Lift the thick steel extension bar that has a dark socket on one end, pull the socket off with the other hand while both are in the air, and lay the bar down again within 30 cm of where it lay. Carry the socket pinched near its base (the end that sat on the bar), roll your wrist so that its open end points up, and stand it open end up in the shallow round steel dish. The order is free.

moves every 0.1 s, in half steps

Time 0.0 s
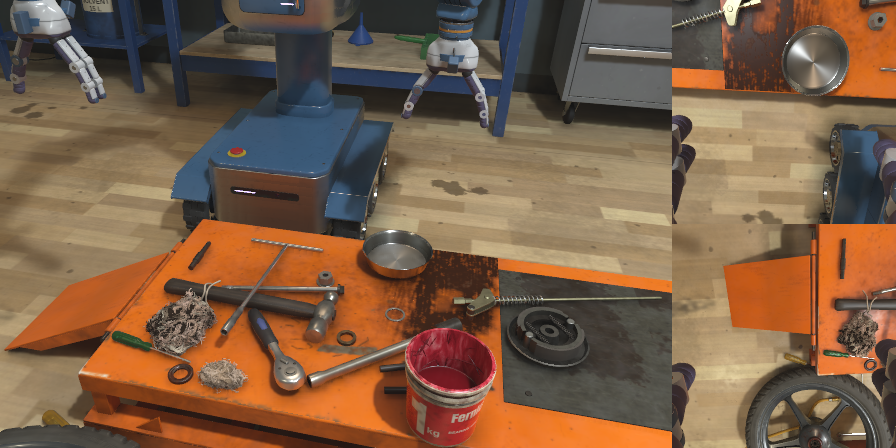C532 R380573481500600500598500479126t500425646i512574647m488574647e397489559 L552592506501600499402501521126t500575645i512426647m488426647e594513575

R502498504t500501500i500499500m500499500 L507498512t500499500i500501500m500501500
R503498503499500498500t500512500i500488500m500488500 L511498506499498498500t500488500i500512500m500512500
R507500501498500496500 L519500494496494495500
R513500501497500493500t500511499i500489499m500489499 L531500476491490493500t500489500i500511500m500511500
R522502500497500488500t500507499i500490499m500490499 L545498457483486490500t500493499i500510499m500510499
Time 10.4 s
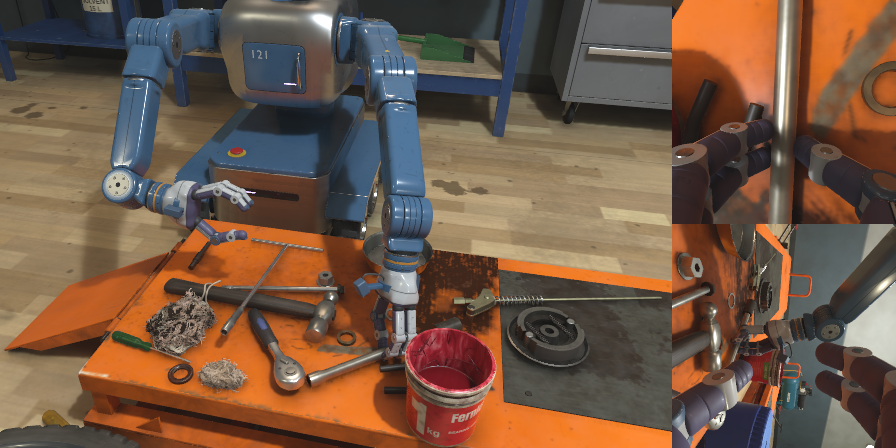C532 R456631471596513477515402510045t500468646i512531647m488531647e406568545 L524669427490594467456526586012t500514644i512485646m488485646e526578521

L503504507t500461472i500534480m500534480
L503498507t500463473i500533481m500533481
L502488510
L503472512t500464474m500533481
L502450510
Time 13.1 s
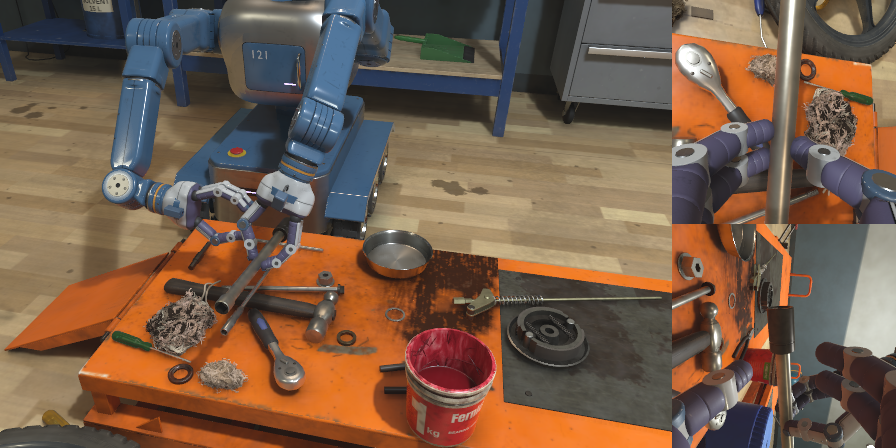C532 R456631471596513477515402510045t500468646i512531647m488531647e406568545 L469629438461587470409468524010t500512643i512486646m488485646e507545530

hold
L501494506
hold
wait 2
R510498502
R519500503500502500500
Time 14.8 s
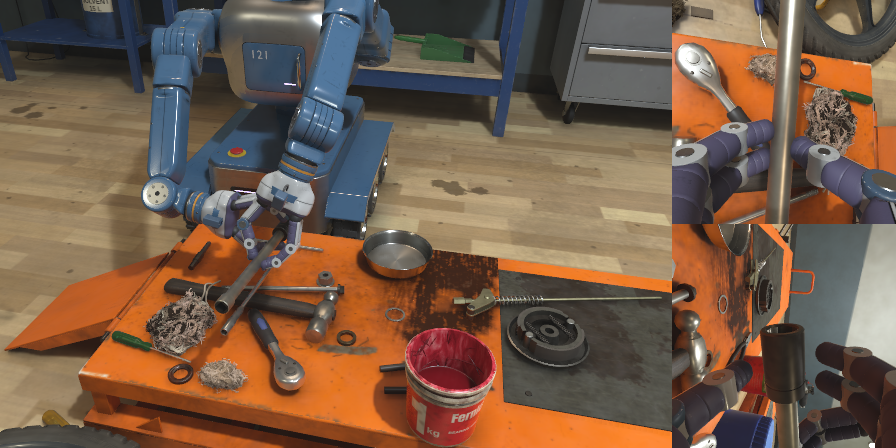C532 R474634467596513475516402509045t500468646i512531647m488531647e417572545 L469629438461587470409468524010t500512643i512486646m488485646e507544531

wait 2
Rt500505500i500495500m500495500
hold
Rt500505500i500495500m500495500
Rt500505500i500495500m500495500
Rt500505500i500495500m500495500
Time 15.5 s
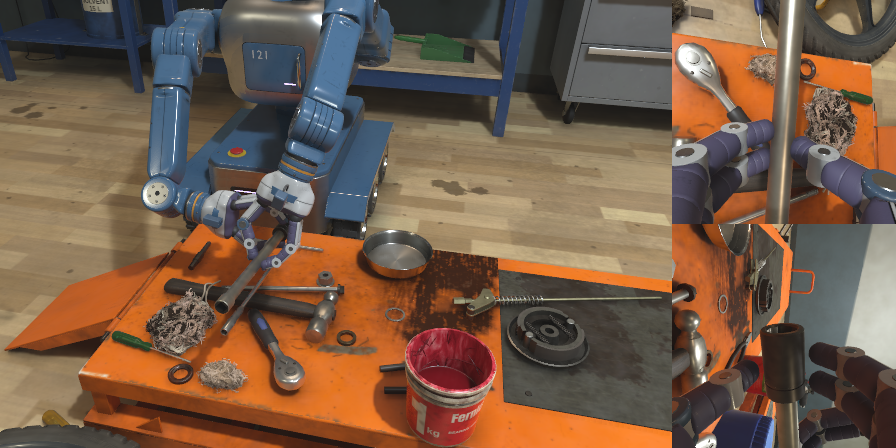C532 R474634467596513475516402509034t500474646i512525647m488525647e417572545 L469629438461587470409468524010t500512643i512486646m488485646e507544531

Rt500505500i500495500m500495500
Rt500505500i500495500m500495500
Rt500505500i500495500m500495500
Rt500501500i500499500m500499500
Rt500517493i500487496m500487496
Rt500533482i500475489m500474489 L502494504500498500500
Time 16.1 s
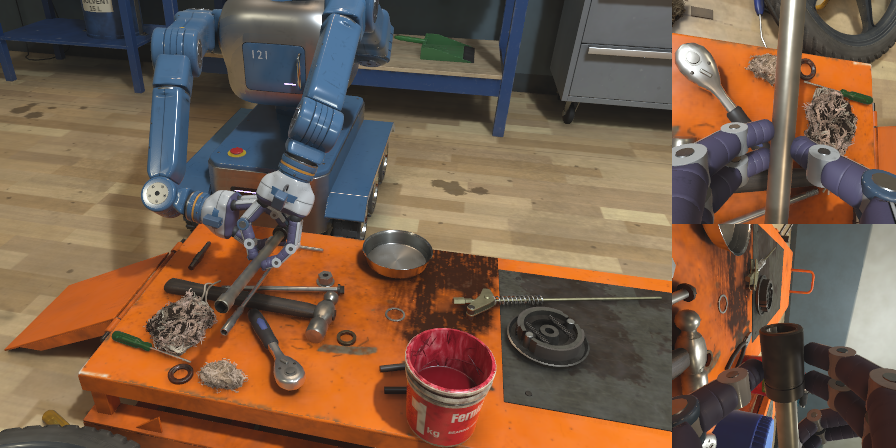C532 R474634467596513475516402509025t500479646i512520647m488521647e417572545 L469629438461587470409468524010t500512643i512486646m488485646e507544531

Rt500543471i500466482m500465482
Rt500541472 Lt500466478m500536478
R501498506t500541473i500465482m500465482
R502498510 L501496502
R504498514t500540474 L499494498
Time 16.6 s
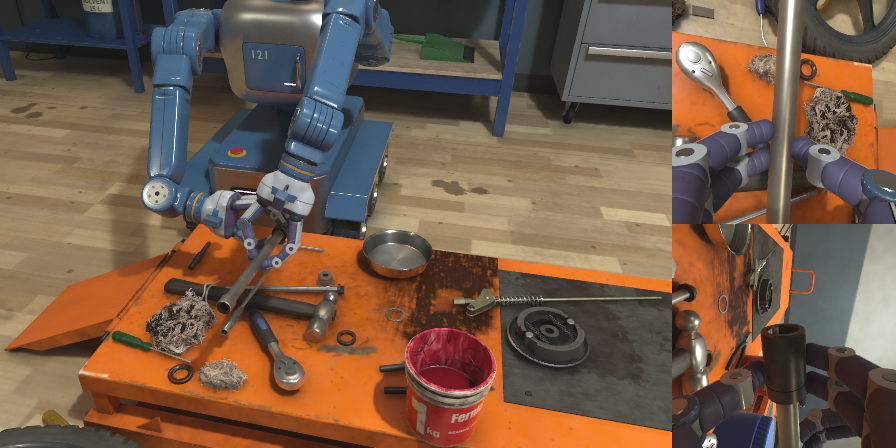C532 R474635468596513474516402509021t500481644i512520646m488520646e417572545 L469629438462587470408468523010t500512643i512486646m488486646e507544531

R506498519500500500500 L498492494
R507500525 L498490490
R510502533 L497488484t500464474i500533481m500533481
R507498525 L499496492
R507498525 L498494494
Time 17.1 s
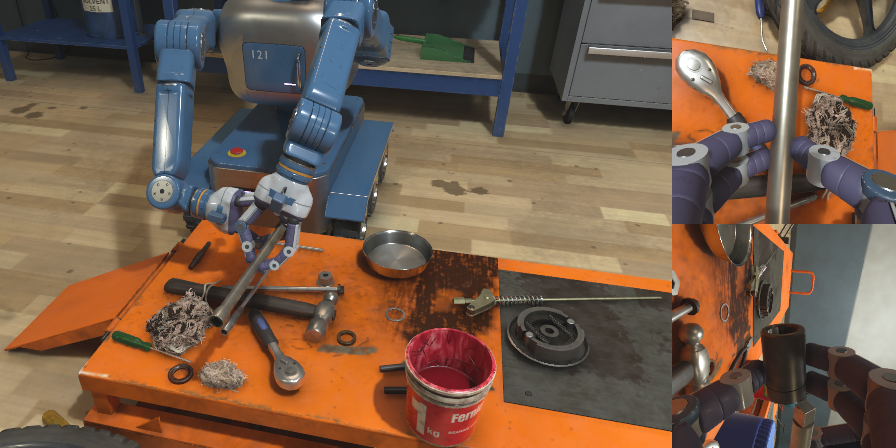C532 R475635472596513474516402509021t500481644i512520646m488520646e419568545 L468629436462588471408468523009t500512643i512487646m488486646e506548529

R505498522 L498494496
R505498517 L498494496
R504498514 L499496498
R502498510 L500494500
R501496506
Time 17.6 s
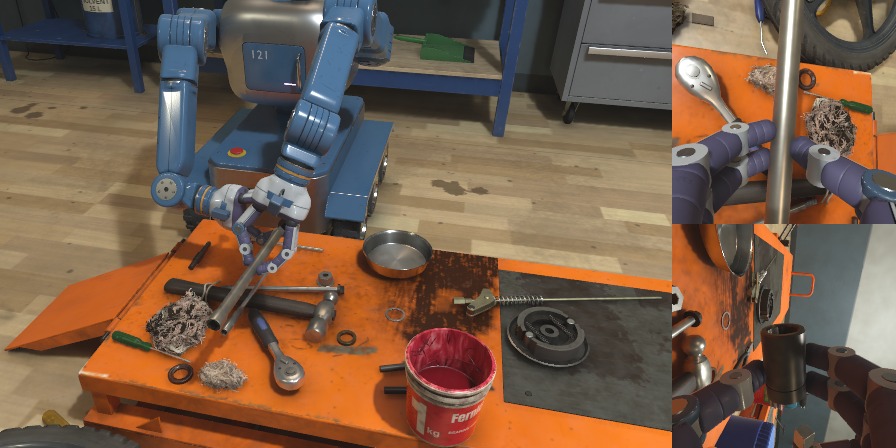C532 R476636476596513474516402509021t500481644i512520646m488520646e420566546 L468629434462588471408468523009t500512643i512487646m488486646e506550528

hold
L502496504498500501500
hold
L501494506
L501494506
hold
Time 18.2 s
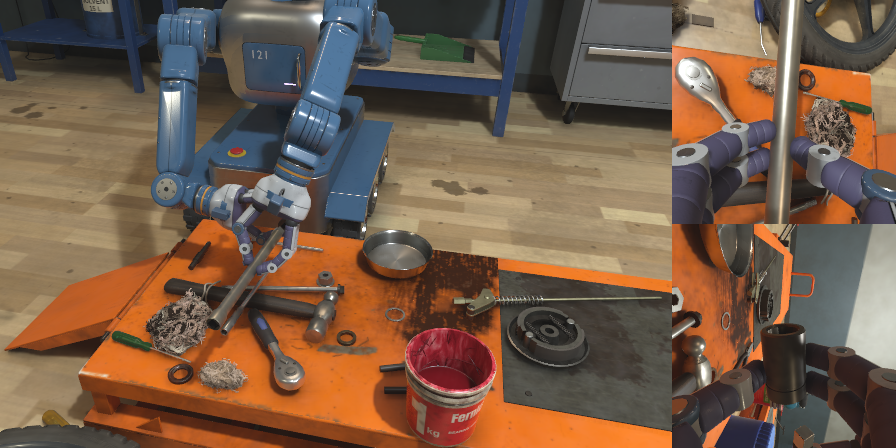C532 R476636476596513474516402509021t500481644i512520646m488520646e420566546 L468629434461587470408468523009t500512643i512487646m488486646e506550528

R502494504
hold
hold
hold
R500498500506500498500 L513498505497504499500
